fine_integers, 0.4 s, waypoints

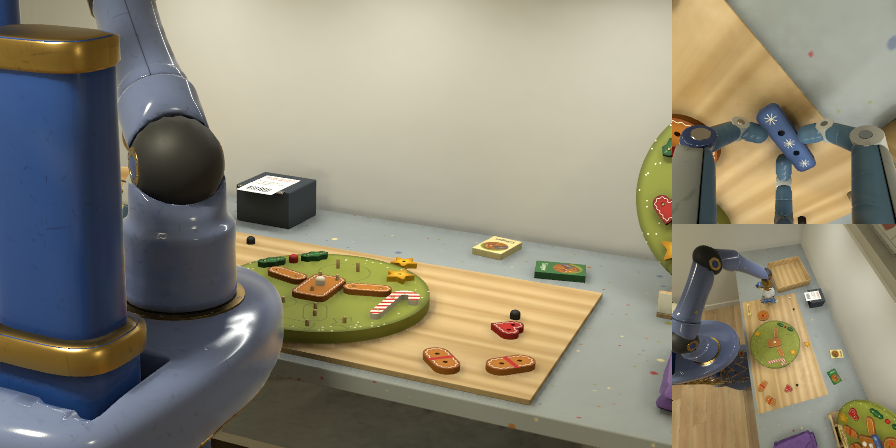R 473 337 24, 0 0 -100, 95 32 0, 34, tips 0 -27 132, 22 12 133, -20 11 132. Base. Camera -1008 -715 650, 86 41 -30, 43 -90 2
47336,33716,2421,18329,25471,9,3432,0,-2733,13208,2153,1232,13259,-2033,1146,13235,0,0,0

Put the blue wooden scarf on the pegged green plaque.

47286,29937,6002,20214,23992,15,3216,0,-2775,13178,2004,1205,13151,-1946,1196,13159,5,3,0
